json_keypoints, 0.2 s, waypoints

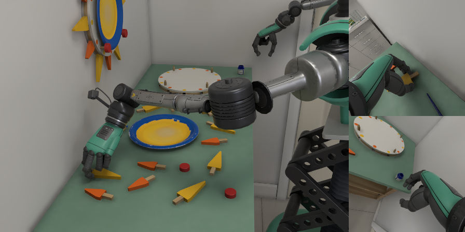R 399 -424 102, 0 0 -100, 100 9 0, 34, tips 15 22 124, 24 72 126, 7 71 125, -10 40 66, -21 39 60. L 610 509 16, 19 6 -98, 3 -100 -6, 28, tips 15 -21 124, 24 -58 126, 6 -70 125, -10 -40 65, -22 -39 59. Base. Camera 18 1131 603, 42 -78 -46, -89 -46 -3
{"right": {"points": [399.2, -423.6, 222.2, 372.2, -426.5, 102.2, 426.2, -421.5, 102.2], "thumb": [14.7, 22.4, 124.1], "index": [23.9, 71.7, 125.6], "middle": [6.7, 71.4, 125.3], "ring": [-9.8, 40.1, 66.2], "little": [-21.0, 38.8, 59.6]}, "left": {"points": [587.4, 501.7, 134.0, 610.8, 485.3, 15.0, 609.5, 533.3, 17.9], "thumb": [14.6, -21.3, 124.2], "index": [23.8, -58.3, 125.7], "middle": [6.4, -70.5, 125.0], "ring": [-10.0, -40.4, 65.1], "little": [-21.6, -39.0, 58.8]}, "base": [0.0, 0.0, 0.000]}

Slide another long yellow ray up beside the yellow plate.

{"right": {"points": [399.3, -423.7, 222.2, 372.3, -426.6, 102.2, 426.2, -421.6, 102.2], "index": [23.1, 72.1, 125.1], "middle": [6.7, 71.3, 125.3], "ring": [-9.9, 40.2, 65.4], "little": [-21.1, 39.3, 59.2]}, "left": {"points": [587.4, 501.7, 133.8, 610.7, 493.2, 15.3, 609.8, 525.5, 17.2], "thumb": [16.5, -33.8, 121.7], "index": [22.9, -52.2, 123.7], "middle": [6.4, -65.5, 123.4], "ring": [-10.0, -40.2, 62.3], "little": [-20.5, -38.9, 56.2]}, "base": [0.0, -0.2, 0.000]}
